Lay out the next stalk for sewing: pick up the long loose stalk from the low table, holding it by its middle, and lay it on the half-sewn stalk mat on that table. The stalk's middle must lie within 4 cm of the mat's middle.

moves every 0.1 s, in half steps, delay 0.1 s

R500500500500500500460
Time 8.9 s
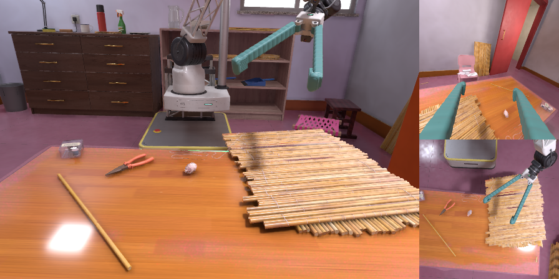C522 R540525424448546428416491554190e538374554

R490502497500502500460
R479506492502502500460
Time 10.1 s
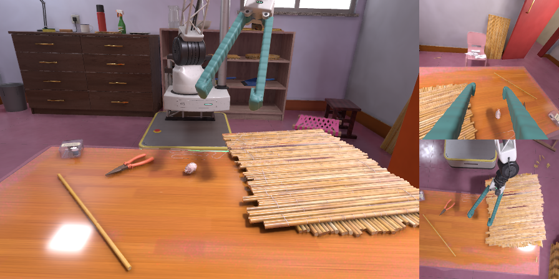C522 R511538411472574438405488529107e505364552

R442528475513476489460
R444530475509476489460
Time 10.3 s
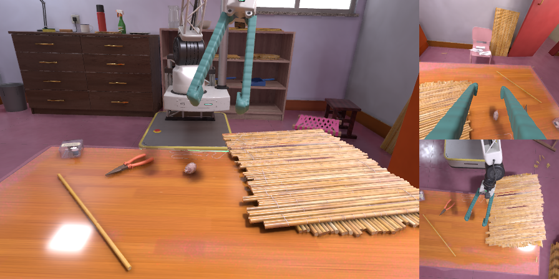C522 R504541408481578440402491520089e497362551

R444530473507476487460
R446528475507478489460
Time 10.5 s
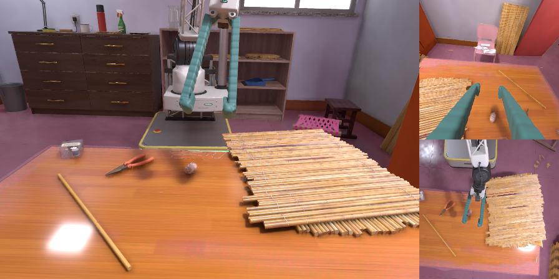C522 R498544405490581442401495511071e490362549

R456522478503482490460
R465518483501486492460
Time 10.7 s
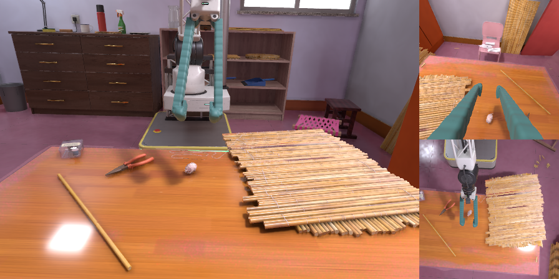C522 R493547403498582443400499503053e483362546

R469514489500486494465
R471514488500488494500
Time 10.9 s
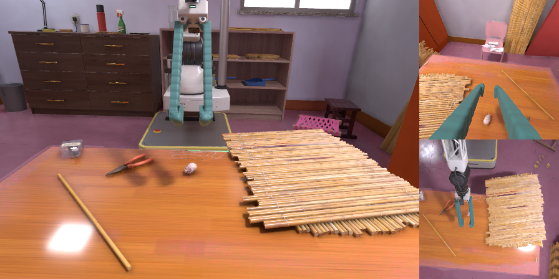C522 R489549401504582443400502497035e478363544

R469516483498486494500
R460524479497482492500
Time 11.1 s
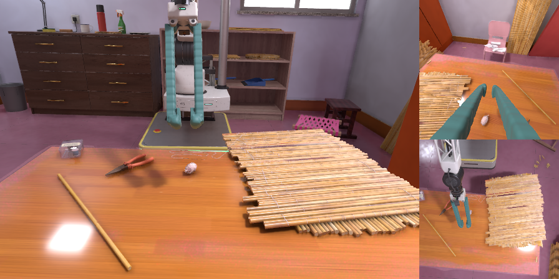C522 R485552400510582444401505491013e472365540

R446528473495478488500
R440530471491476485500
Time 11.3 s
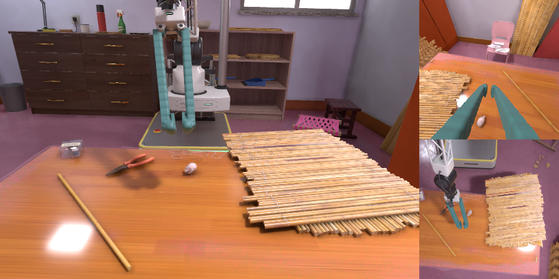C522 R482554398515581444401508485014e469366538

R440534473489474485500
R440534471485476485500
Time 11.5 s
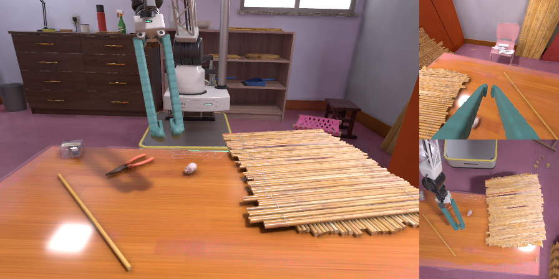C522 R475557395525579443404513476014e461370532

R436536469481476482500
R436536469477476482500
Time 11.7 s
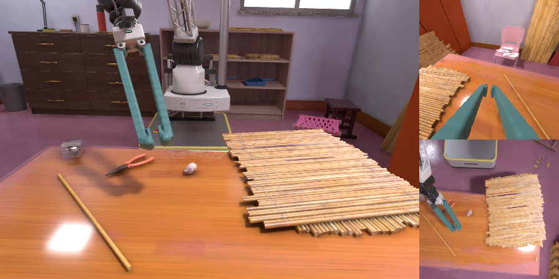C522 R469561392535574442407517466014e451375525

R438538471475478482500
R442536473473480484500
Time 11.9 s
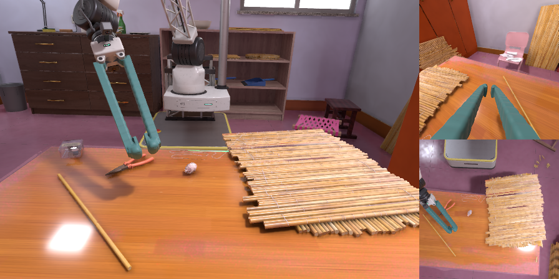C522 R462565388545567440412520456014e438382517

R442538473471482484500
R444536473469484485500
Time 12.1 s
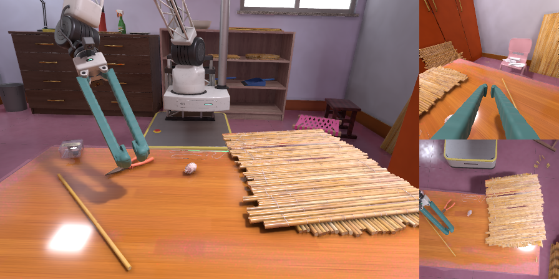C522 R456569386553558438417520448014e426392509

R448536476467486485500
R452532478467488487500
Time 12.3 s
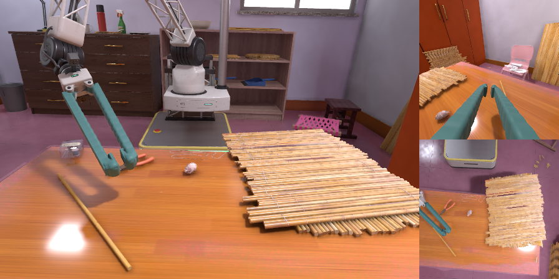C522 R450573383559548436421518441014e414403502

R454534478465490487500
R456534478465492489500
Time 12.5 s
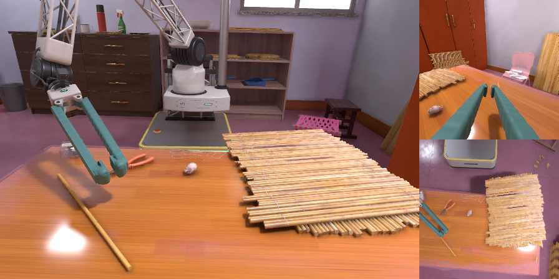C522 R445576381564538434425514436014e404415497

R454538478467494489500
R453536480469496491500
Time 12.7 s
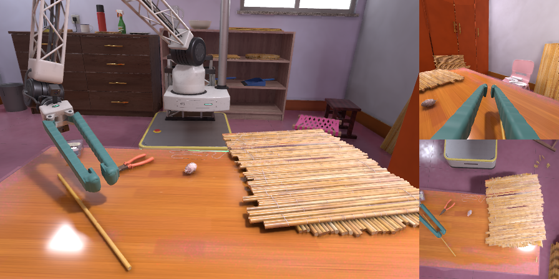C522 R440580378568528432427509432014e394427491

R455538480476500494500
R461534481484502497500
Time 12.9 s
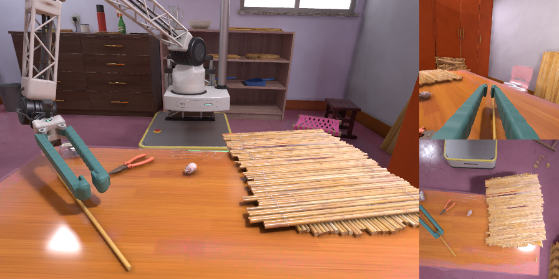C522 R434584376570519431429504430014e386440487

R473524486490502499500
R483518493
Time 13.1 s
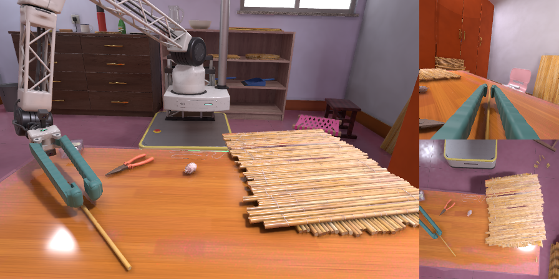C522 R431587374570515430429501430014e382449485

R492508497
hold
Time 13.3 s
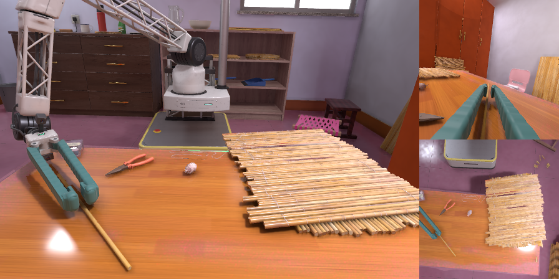C522 R429589374570514430429500430014e380453484

hold
hold
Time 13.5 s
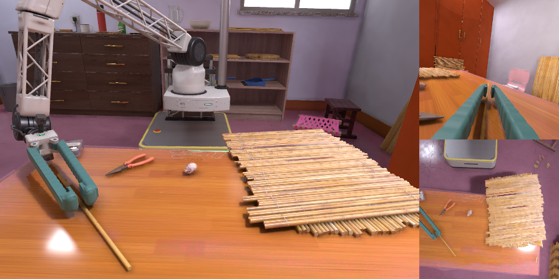C522 R429589374569514429428500430014e380453484

hold
R506498504500502500500
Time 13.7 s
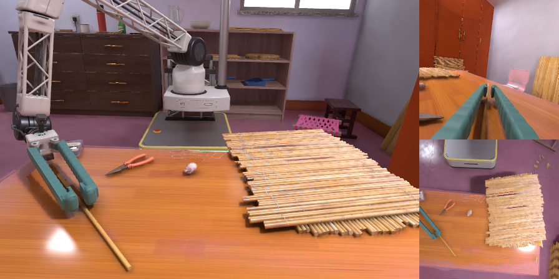C522 R429589374569514429428500430014e380453484

R511498509500506500500
R513506511500508500500
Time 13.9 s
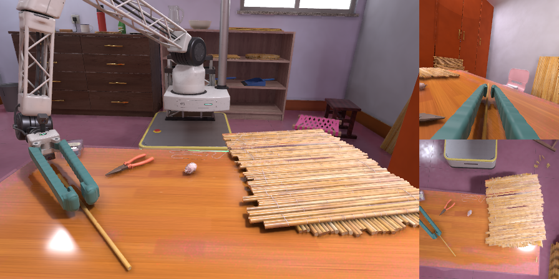C522 R430589374568514428428500431014e380452484

R511514511500508500500
R505518506
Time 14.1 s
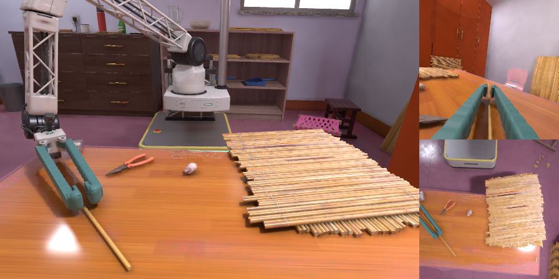C522 R431590375566514426425500434014e381451484

R502516502
R500512500
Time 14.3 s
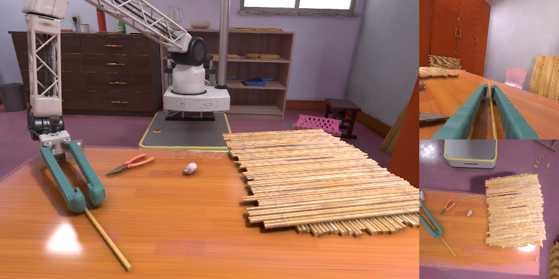C522 R432591376565514425424500435014e382452484

R500510500
hold
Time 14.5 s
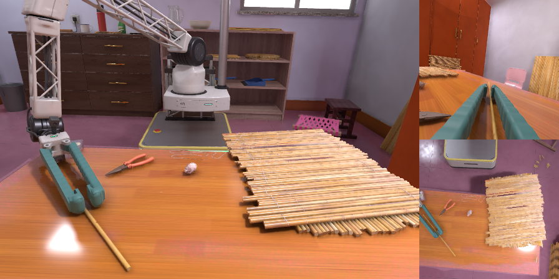C522 R431592376565514425424500435014e381453483

hold
hold
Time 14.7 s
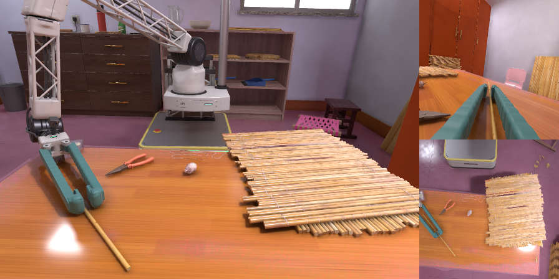C522 R431592375565513425424499434014e381454483

hold
R502506504502500500493
R502504504
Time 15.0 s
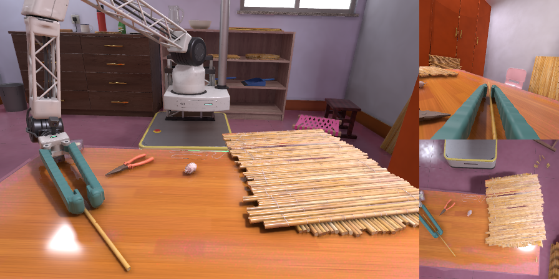C522 R431592376565514425424499434014e381454483

R502504504
hold
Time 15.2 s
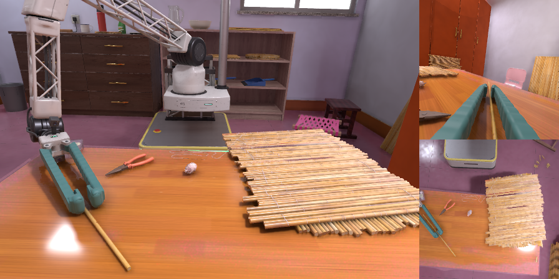C522 R431592376565514425424499435014e381453483

hold
hold
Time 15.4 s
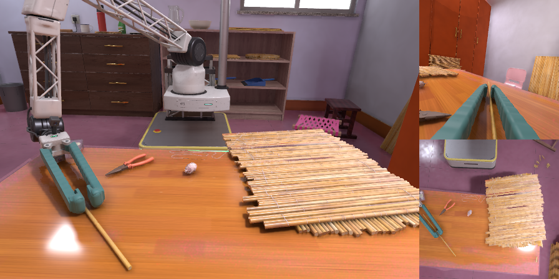C522 R431592376565514425424499435010e381453483

hold
hold
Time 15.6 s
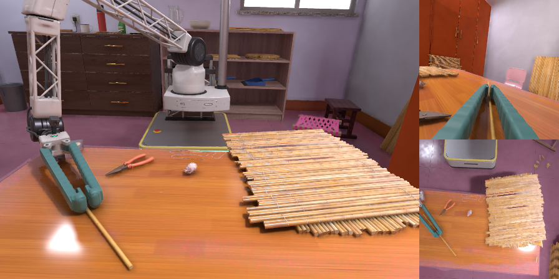C522 R431592376565514425424499435005e381453483

R502502502
R502496502
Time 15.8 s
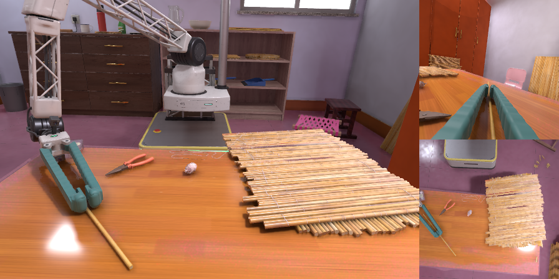C522 R431592376565514425424499435004e381453483

R500486502
R500476500
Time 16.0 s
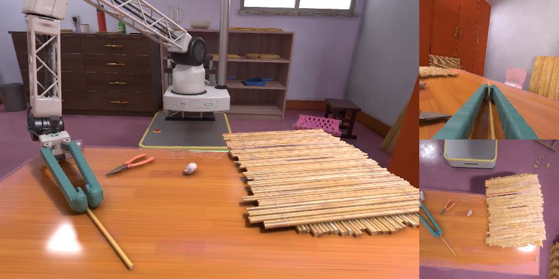C522 R431591376565514425424500435004e381453484

R500464500
R500460500
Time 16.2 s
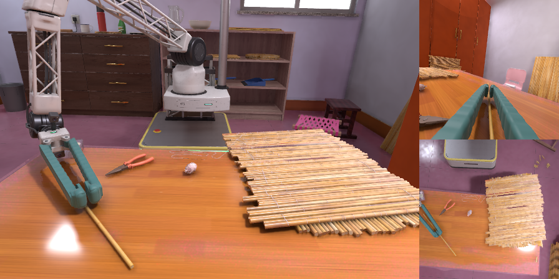C522 R431588376565514425424500435004e382450484

R500460500
R500466500
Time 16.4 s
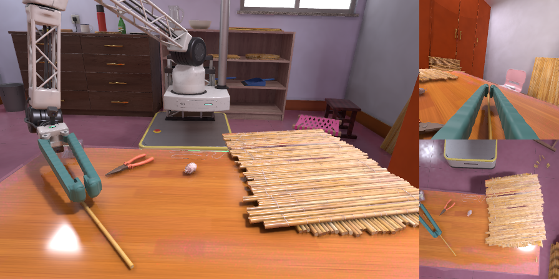C522 R431583376565514425424500435004e383445487

R500480500
R500492500
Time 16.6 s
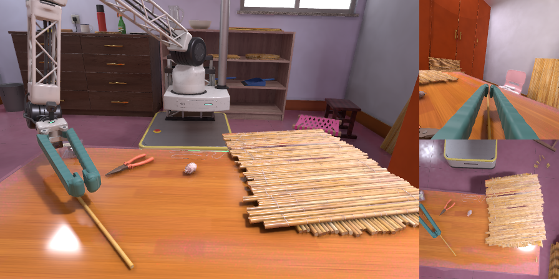C522 R431581376565514425424500435004e384443487

hold
hold
R500508500500500500510
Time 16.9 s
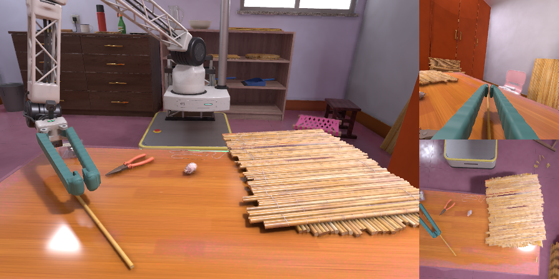C522 R431580376565514425424500434004e384442488

R500518500500498500500
R500534498500494500500
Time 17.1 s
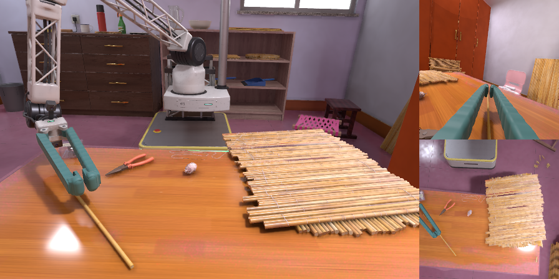C522 R431581376565514425424500434004e384443487

R500542496500492500500
R500542496
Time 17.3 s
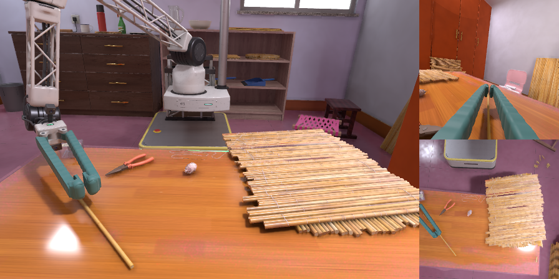C522 R431584376566514427426500433004e383446486

R500532496500496502500
R500524498502498502500
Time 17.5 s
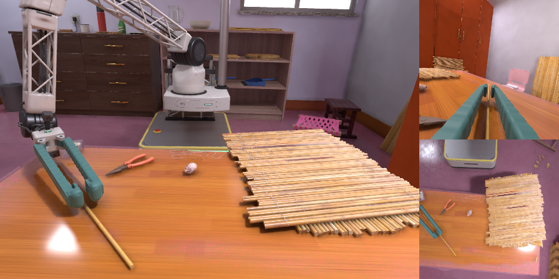C522 R431589375568514428427500431014e381451485

R500516500
R500510500
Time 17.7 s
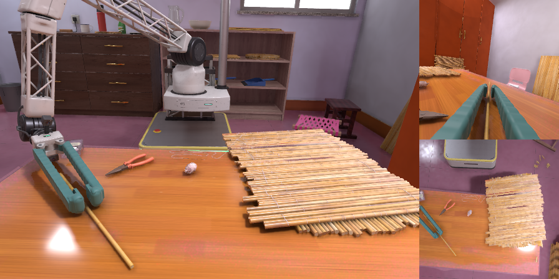C522 R431591375569515429428500430014e381453484

R500508500
hold
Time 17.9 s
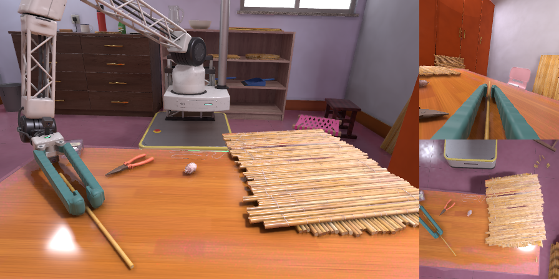C522 R431593375569515429428500430014e380454483

hold
R498502500500500500493
hold
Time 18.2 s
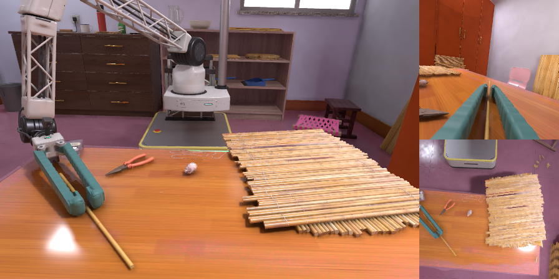C522 R431593375569515429428500430014e380454483

hold
hold
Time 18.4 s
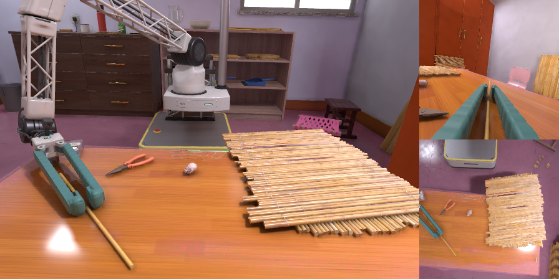C522 R431593375569515429428500430014e380454483

hold
hold
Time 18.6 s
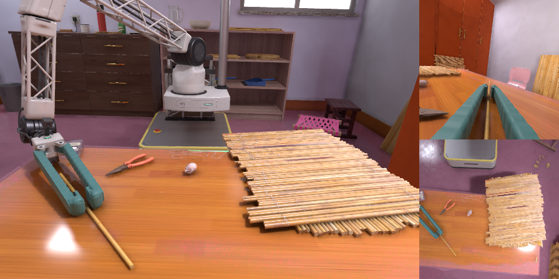C522 R431593375569515429428500430006e380454483

hold
R500502502500500500497
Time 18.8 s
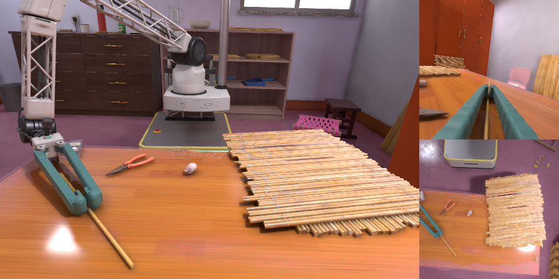C522 R431593375569515429428500430004e380454483

R500498502
R500492502
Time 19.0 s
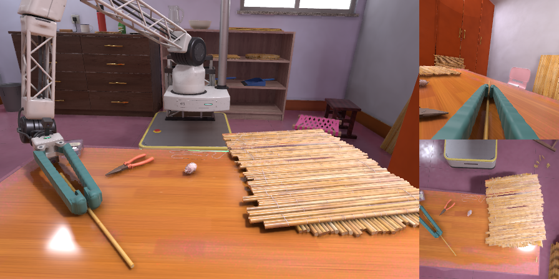C522 R431593375569515429428500430004e380455483

R500484500
R500478500500500500507
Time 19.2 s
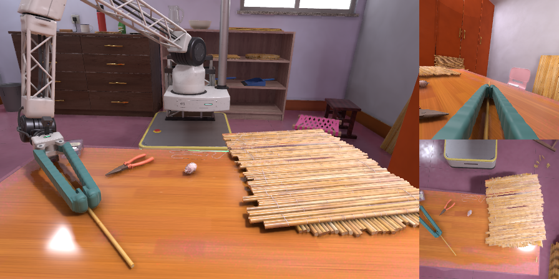C522 R431592375569515429428500430000e380454484

R500464500
R500466500
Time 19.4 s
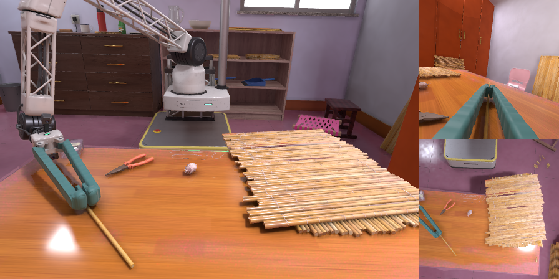C522 R431588375569515429428500430000e381450485

R500482500
R500496500
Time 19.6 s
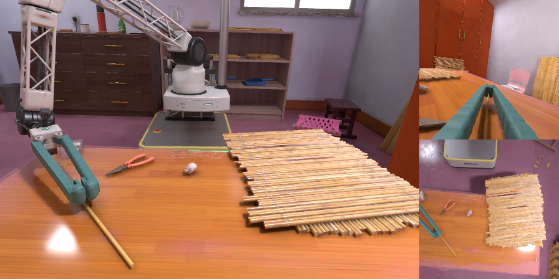C522 R431586375569515429428500430003e382448486

hold
R500500500500500500510
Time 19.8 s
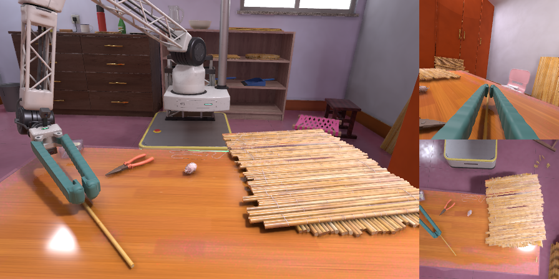C522 R431585375569515429428500430004e382448486

hold
hold
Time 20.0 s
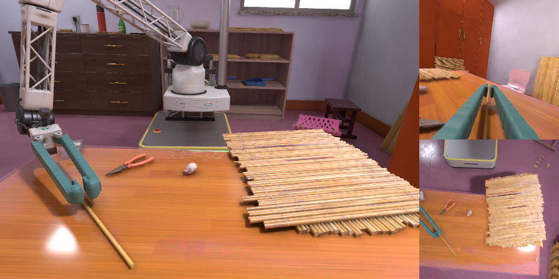C522 R431586375569515429428500430012e382448486

hold
R500506500
R500524500496498496500
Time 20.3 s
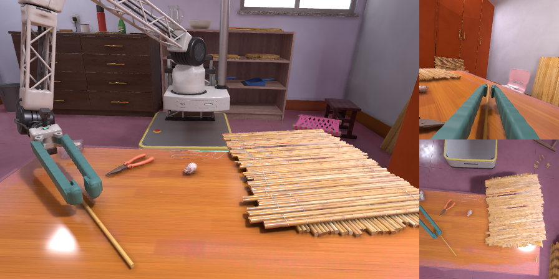C522 R431586375569515429428500430014e382448486

R500536500493496493500
R500534500
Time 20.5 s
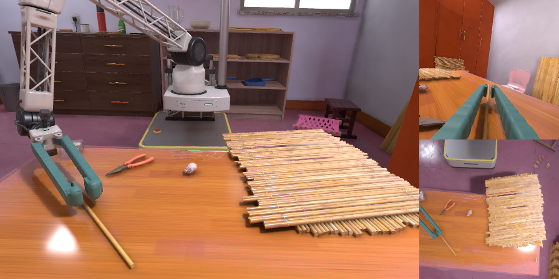C522 R431587375569514429429500430014e381451485

R500516500
R500510500
